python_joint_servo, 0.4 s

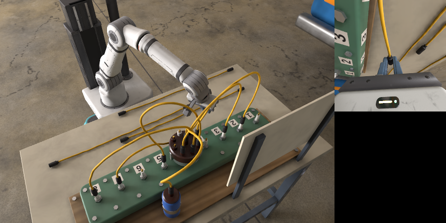R joints -13 24 80 23 76 77, 596 209 61, -6 38 -92, -94 -34 -7, 15. Torso joints 196. Base. Camera 1095 -310 867, -55 36 -76, 57 82 -3
arm.servo_j([-0.223, 0.413, 1.396, 0.405, 1.329, 1.335])
arm.gripper.move(0.015)
torso.move(0.196)
base.move(0.000, 0.000, 0.000)

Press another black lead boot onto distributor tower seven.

arm.servo_j([-0.247, 0.322, 1.350, 0.188, 1.335, 1.239])
arm.gripper.move(0.000)
